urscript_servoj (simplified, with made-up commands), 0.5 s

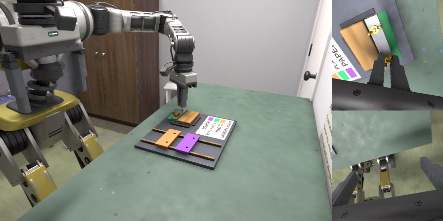R joints 114 57 -94 122 -70 97 -114, 347 -207 244, 0 0 -100, 0 -100 0, 110. L joints 82 65 -94 117 -98 82 110, 379 268 62, 0 0 -100, -84 54 0, 11. Torso joints 376. Base. Camera 723 -470 397, -44 80 -41, 87 49 0
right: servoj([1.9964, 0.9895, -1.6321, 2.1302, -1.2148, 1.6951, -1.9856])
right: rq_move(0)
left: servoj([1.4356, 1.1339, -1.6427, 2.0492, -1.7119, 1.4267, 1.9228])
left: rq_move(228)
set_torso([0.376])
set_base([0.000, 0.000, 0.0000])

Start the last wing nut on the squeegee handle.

left: servoj([1.4153, 1.1314, -1.6516, 2.0314, -1.7311, 1.4038, 1.9098])
left: rq_move(255)
set_base([0.000, 0.000, -0.0001])
